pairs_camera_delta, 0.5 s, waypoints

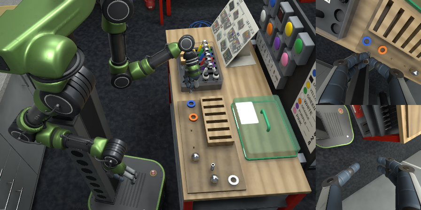R -131 316 1194, 39 64 66, 88 -6 -46, 40, tips 0 -29 145, 12 28 146, -12 28 146. L 167 -93 1404, 3 61 79, 44 70 -56, 2, tips 0 9 145, 12 -10 147, -12 -12 147. Base. Camera 2077, -6 -63 -78

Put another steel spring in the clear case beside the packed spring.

R: position x=+0 y=+0 z=+0 grip=+1 thumb thumb_x=+0 thumb_y=+0 thumb_z=+0 index index_x=+0 index_y=+0 index_z=+0 middle middle_x=+0 middle_y=+0 middle_z=+0 | L: position x=+3 y=-129 z=+91 rotation rx=-1.0 ry=-28.1 rz=-31.9 grip=-2 thumb thumb_x=+0 thumb_y=-9 thumb_z=-4 index index_x=+0 index_y=+7 index_z=-2 middle middle_x=+0 middle_y=+9 middle_z=-3 | base forward=+0 left=+0 turn_left=+0.0
